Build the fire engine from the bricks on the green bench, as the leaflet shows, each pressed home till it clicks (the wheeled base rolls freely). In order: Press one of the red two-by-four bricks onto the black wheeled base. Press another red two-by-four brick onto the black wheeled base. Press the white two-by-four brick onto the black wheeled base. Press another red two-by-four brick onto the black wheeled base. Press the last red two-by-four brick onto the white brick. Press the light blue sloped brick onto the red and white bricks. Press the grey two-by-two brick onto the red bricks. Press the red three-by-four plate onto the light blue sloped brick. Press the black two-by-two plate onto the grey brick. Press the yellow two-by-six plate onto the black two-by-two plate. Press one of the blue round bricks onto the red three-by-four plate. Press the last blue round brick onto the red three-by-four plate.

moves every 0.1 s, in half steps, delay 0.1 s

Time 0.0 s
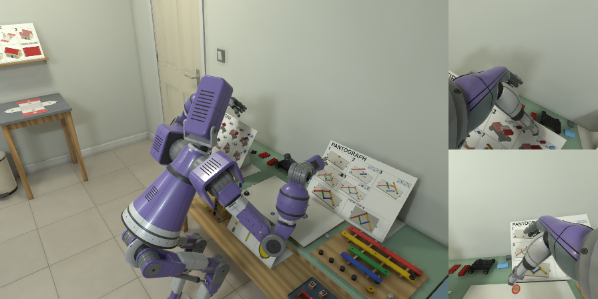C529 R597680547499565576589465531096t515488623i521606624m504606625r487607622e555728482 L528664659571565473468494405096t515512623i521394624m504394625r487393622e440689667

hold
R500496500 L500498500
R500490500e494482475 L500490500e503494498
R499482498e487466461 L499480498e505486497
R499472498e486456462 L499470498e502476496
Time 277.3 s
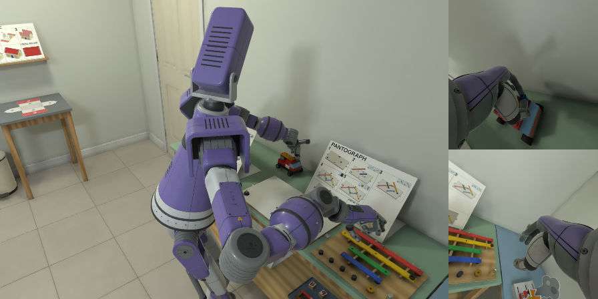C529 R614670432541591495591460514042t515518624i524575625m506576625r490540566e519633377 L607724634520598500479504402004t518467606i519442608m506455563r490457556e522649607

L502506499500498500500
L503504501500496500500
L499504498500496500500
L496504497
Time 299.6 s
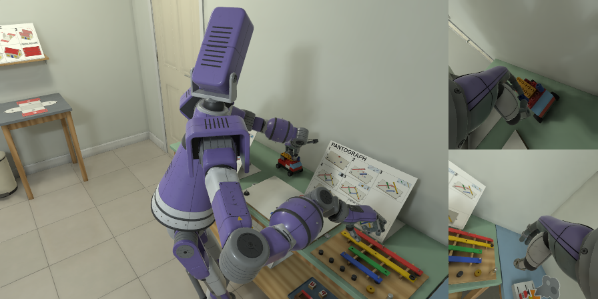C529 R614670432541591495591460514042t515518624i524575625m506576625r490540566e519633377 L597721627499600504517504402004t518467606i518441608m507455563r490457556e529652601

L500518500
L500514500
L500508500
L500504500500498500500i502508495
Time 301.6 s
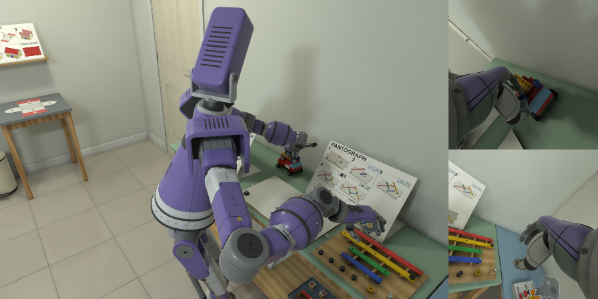C529 R614670432541591495591460514042t515518624i524575625m506576625r490540566e519633377 L597724627500600505517505402004t518467606i519441608m507455563r490457556e529654599

L501512497
L499512498
hold
L500506500
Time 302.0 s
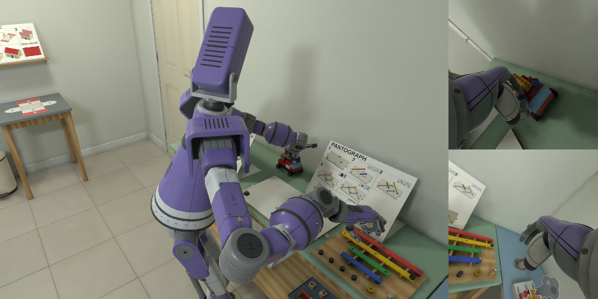C529 R614670432541591495591460514042t515518624i524575625m506576625r490540566e519633377 L597725627500600505517505402004t518467606i518441608m507455563r490457556e530654599

hold
hold
hold
L500504500t500496499i501506498
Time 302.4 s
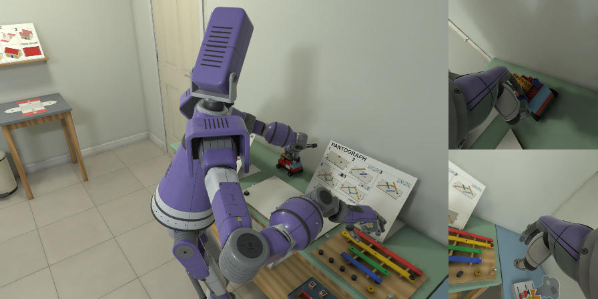C529 R614670432541591495591460514042t515518624i524575625m506576625r490540566e519633377 L597726627500600505517505402004t518467606i518441608m507455563r490457556e530654599

L500502500t500500501i500501500
Lt500501500i500499500
Lt500502500i500498500
Lt500503500i500498499
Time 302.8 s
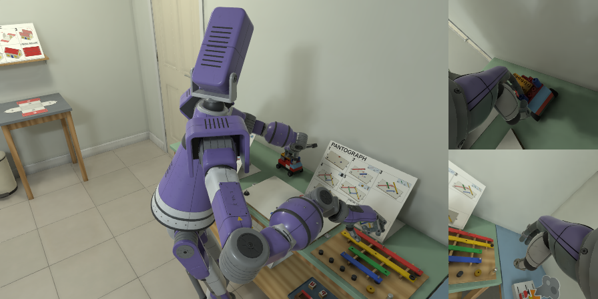C529 R614670432541591495591460514042t515518624i524575625m506576625r490540566e519633377 L597726627500600505517505402006t518468606i518440608m507455563r490457556e530654599

L500500500t500504501i500497500
Lt500505500i499495500m500501504r500502504
Lt500502499m500502507r500501505
Lm500502507r500501505
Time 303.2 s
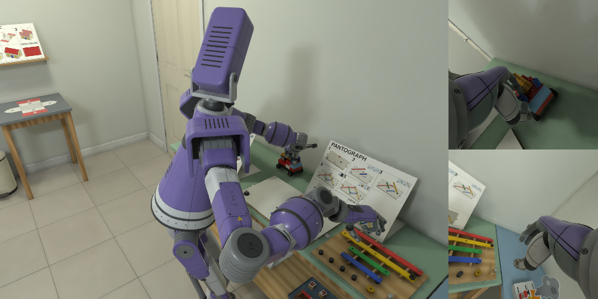C529 R614670432541591495591460514042t515518624i524575625m506576625r490540566e519633377 L597726627500600505517505402013t518473606i517435608m507456567r490458559e530654599

Lt500499500m500500506r500501506
Lm500500505
Lr500501504
hold
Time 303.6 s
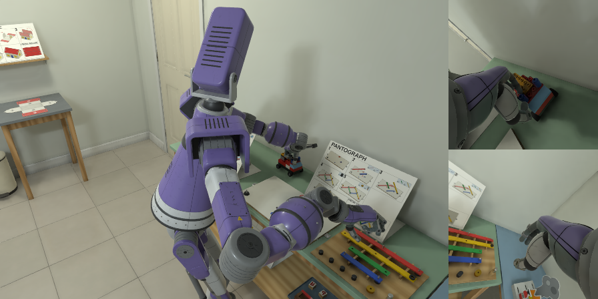C529 R614670432541591495591460514042t515518624i524575625m506576625r490540566e519633377 L597726627500600505517505402012t518472606i517434608m507457574r490460566e530654599

hold
L500488500
L500478500
L500476500
L501482497497500499500
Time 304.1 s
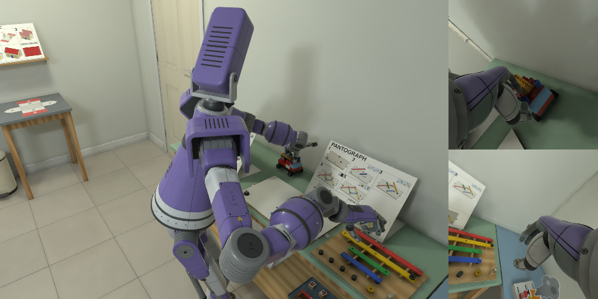C529 R614670432541591495591460514042t515518624i524575625m506576625r490540566e519633377 L597723627500600505517505402012t518472606i517434608m507457574r490460566e529653600

L502488487490500498500
L503496476486500499500e499492507
L503502476
L505504484
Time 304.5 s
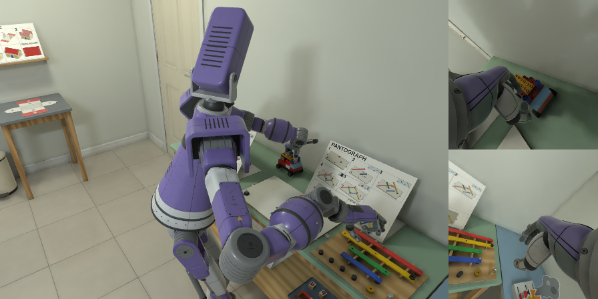C529 R614670432541591495591460514042t515518624i524575625m506576625r490540566e519633377 L598720623501600498517498401012t518472606i517434608m507457574r490460566e528652602

L502508490
L501510497
L500508500
L499508498
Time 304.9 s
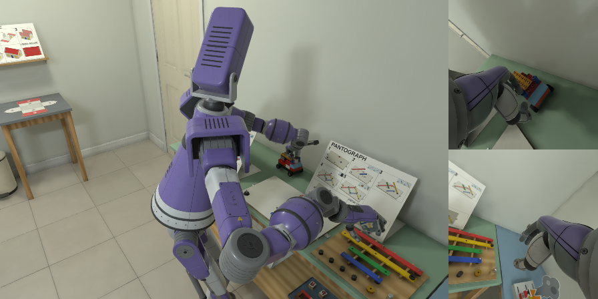C529 R614670432541591495591460514042t515518624i524575625m506576625r490540566e519633377 L598722622501600498517498401012t518472606i518435607m507457574r490460566e529652601

L499508498
L501510497i500498501
L501510497498500501500i500498502
L501512497i499497503
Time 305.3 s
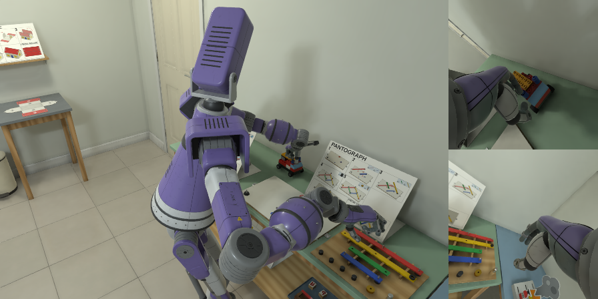C529 R614670432541591495591460514042t515518624i524575625m506576625r490540566e519633377 L598722621501600498517498401011t518472606i518436606m507457574r490460566e529653600

L501514497
Li499496504
hold
L499514498i499495505
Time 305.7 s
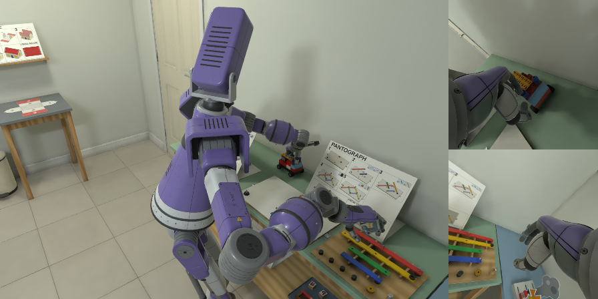C529 R614670432541591495591460514042t515518624i524575625m506576625r490540566e519633377 L599722621502600499517498401011t518472606i518436606m507457574r490460566e530653600

hold
Li499494505
L499512498
L498508501i499494505
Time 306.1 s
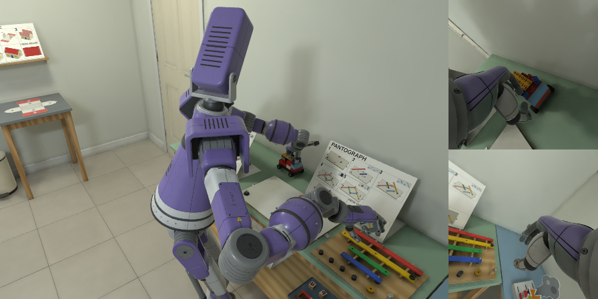C529 R614670432541591495591460514042t515518624i524575625m506576625r490540566e519633377 L599722621502600499517499401011t518472606i518436606m507457574r490460566e529653600

L498508501i499494505
L498506501i499494505
L500500500
L501494502i499495504
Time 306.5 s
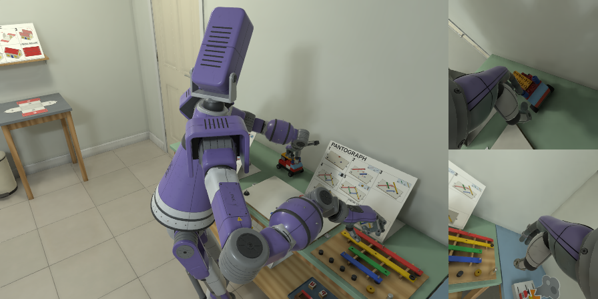C529 R614670432541591495591460514042t515518624i524575625m506576625r490540566e519633377 L598721621501600498517498401012t518472606i517433609m507457574r490460566e529652601

L501496502i499496502
Li499499500
Li500501499
Li501503497
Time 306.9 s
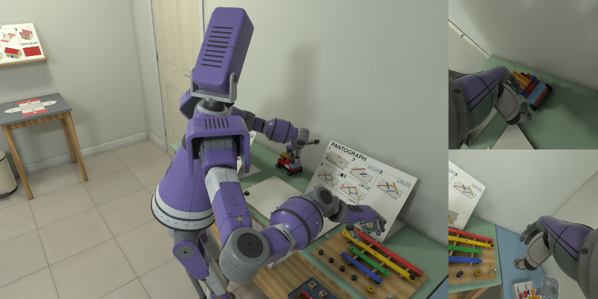C529 R614670432541591495591460514042t515518624i524575625m506576625r490540566e519633377 L598720621501600498517497401014t518472606i516430611m507457574r490460566e529652601

L500498500t499503500i500501497
L500486500t499509501i500495498
L499472503501498497500t498513502i498488501
L492460511501492488500t497516510i498485510
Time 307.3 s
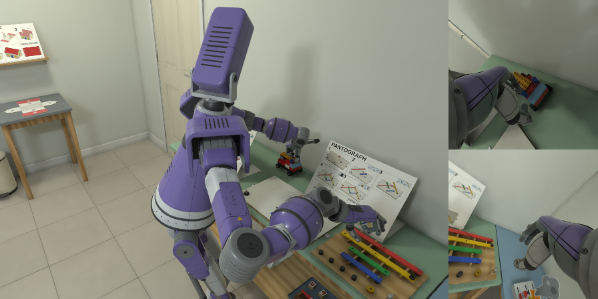C529 R614670432541591495591460514042t515518624i524575625m506576625r490540566e519633377 L598717621502600498517498402025t516481608i516425609m507457574r490460566e528651602

L488456515499486485500t498511510i499491509
L492438511496488493500i500494507
L500418500493494504500
L505408493494502510500t500501501
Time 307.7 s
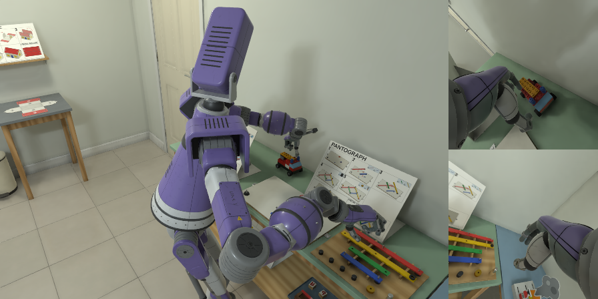C529 R614670432541591495591460514042t515518624i524575625m506576625r490540566e519633377 L597704623508600496525494403041t514492617i515414619m507457574r490460566e525647607

L508408489499506512500e517462511
L506418490502510508500
L503432494503510505500
L503446496504508503500
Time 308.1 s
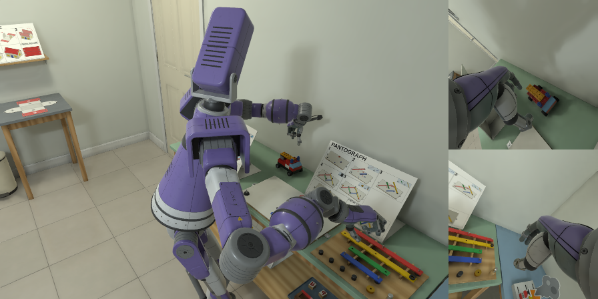C529 R614670432541591495591460514042t515518624i524575625m506576625r490540566e519633377 L598686621502600496519496402042t515492618i515414619m507457574r490460566e527640609

L504464498
L502484499500502500500
hold
hold
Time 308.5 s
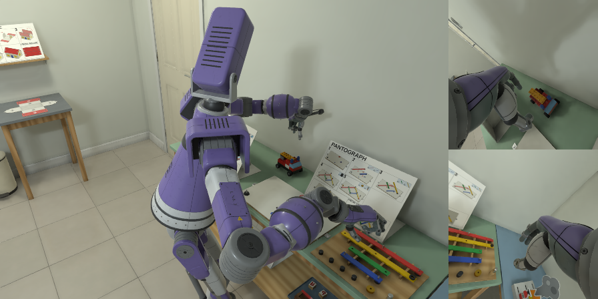C529 R614670432541591495591460514042t515518624i524575625m506576625r490540566e519633377 L598681621501600497517497401042t515492618i515414619m507457574r490460566e528638610

hold
hold
L500500500
hold
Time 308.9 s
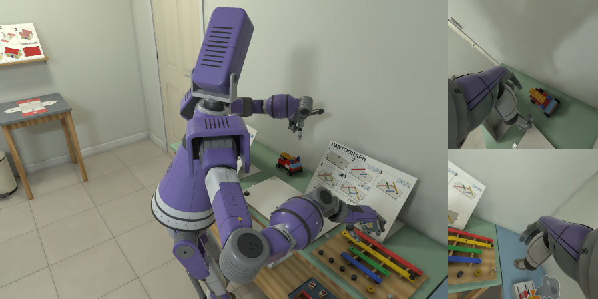C529 R614670432541591495591460514042t515518624i524575625m506576625r490540566e519633377 L598681621501600497517497401042t515492618i515414619m507457574r490460566e528638610

hold
hold
hold
hold
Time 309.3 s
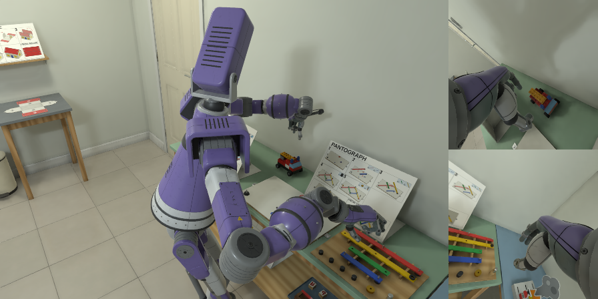C529 R614670432541591495591460514042t515518624i524575625m506576625r490540566e519633377 L598681621501600497517497401042t515492618i515414619m507457574r490460566e528638610

done
